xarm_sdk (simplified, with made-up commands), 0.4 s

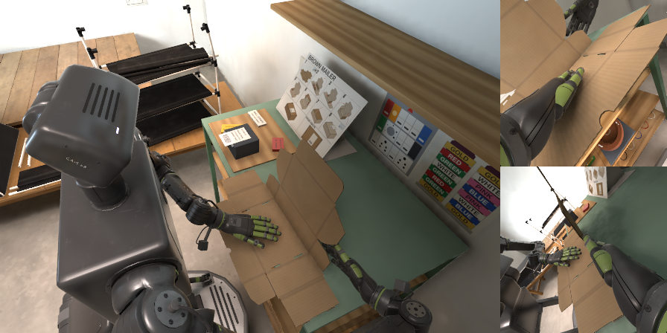R 426 -184 867, -84 49 -23, 53 83 -19, 25, tips 56 104 75, 26 139 103, 4 149 107, -17 145 98, -40 123 85. L 308 34 741, 26 -13 -96, -86 42 -30, 29, tips 56 -104 74, 27 -143 97, 5 -153 102, -18 -144 99, -40 -123 85. Base. Camera 139 -376 1611, 26 62 -74, 92 -40 -1
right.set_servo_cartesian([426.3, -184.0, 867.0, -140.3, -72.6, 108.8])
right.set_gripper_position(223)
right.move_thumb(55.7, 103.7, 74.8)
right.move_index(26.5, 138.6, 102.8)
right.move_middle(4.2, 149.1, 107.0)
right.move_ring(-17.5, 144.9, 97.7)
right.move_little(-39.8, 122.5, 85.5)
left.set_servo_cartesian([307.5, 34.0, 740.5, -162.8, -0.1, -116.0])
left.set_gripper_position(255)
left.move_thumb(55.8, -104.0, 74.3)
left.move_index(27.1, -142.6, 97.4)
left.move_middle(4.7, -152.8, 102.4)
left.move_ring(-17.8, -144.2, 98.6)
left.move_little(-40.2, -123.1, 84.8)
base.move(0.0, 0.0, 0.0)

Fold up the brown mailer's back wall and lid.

right.set_servo_cartesian([430.6, -262.1, 856.8, -156.3, -60.5, 117.0])
right.set_gripper_position(249)
right.move_thumb(56.2, 103.8, 74.0)
right.move_index(26.7, 143.4, 96.9)
right.move_middle(4.0, 153.5, 102.3)
right.move_ring(-17.3, 144.3, 98.3)
right.move_little(-40.2, 121.8, 86.0)
left.set_servo_cartesian([309.7, 35.3, 772.9, -166.6, -0.2, -116.4])
left.set_gripper_position(173)
left.move_thumb(55.8, -104.1, 74.2)
left.move_index(26.4, -142.7, 97.3)
left.move_middle(6.5, -134.3, 119.0)
left.move_ring(-18.0, -144.3, 97.9)
base.move(0.2, 0.0, 0.0)
